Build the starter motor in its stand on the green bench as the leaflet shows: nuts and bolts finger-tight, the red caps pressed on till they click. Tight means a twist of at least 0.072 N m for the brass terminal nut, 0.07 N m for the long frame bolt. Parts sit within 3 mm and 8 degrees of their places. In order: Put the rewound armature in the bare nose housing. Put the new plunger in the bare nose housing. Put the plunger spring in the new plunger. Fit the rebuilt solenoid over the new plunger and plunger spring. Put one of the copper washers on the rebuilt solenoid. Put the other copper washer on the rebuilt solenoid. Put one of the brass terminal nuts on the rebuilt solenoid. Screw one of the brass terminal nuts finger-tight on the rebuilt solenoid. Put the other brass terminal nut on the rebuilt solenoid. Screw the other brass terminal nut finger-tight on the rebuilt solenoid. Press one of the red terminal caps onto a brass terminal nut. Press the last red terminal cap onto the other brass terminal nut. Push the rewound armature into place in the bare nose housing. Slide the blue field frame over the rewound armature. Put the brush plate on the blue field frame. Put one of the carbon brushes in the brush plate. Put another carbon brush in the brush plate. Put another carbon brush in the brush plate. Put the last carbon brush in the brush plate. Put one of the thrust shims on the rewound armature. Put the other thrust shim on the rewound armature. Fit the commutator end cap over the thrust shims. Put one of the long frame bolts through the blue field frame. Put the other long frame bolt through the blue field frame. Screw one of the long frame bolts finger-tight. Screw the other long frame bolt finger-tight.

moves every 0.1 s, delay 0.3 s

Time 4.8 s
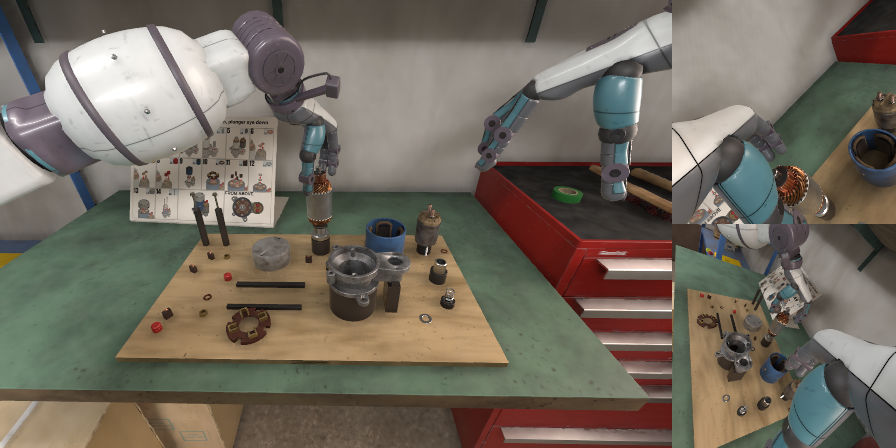C531 R563535340500600500428500570119t521486652i530630654m506630655e653489234 L489559393500600500464500407085t522495654i530390654m506389654e383536313

hold
hold
L502509500e500501500
L503517499500501500500e498505499
L502521499
L501518500
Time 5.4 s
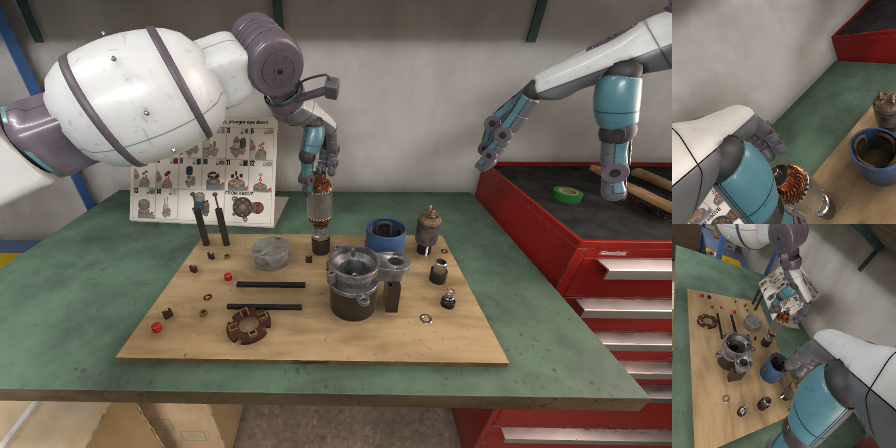C531 R563535340500600500428500570119t521486652i530630654m506630655e653489234 L489559393500600500464500407085t522495654i530390654m506389654e383536313

L500513500
L500509500
hold
hold
hold
